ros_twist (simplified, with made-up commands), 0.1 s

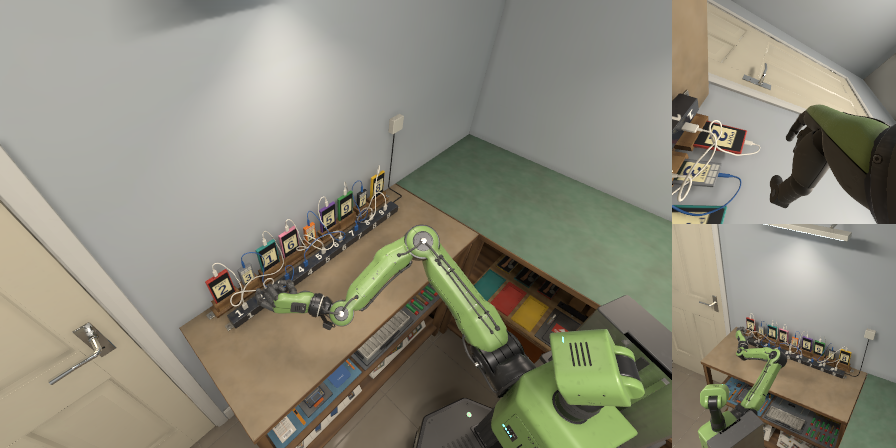R 563 -561 206, 31 -95 -8, 91 27 33, 39, tips 14 10 116, 15 84 118, 6 44 74, -10 40 66. Base. Camera 579 46 1041, -24 -66 -72, -93 37 -3

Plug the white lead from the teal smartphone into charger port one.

twist: {linear: {x: -0.120, y: 0.026, z: 0.249}, angular: {x: -0.05, y: -0.63, z: -0.19}}
gripper: {position: 0.041}
thumb: {thumb_x: 0.000, thumb_y: 0.000, thumb_z: 0.000}
index: {index_x: 0.000, index_y: 0.000, index_z: 0.000}
middle: {middle_x: 0.000, middle_y: 0.000, middle_z: 0.000}
ring: {ring_x: 0.000, ring_y: 0.000, ring_z: 0.000}
cmd_vel: {linear: {x: 0.000, y: 0.000}, angular: {z: 0.00}}
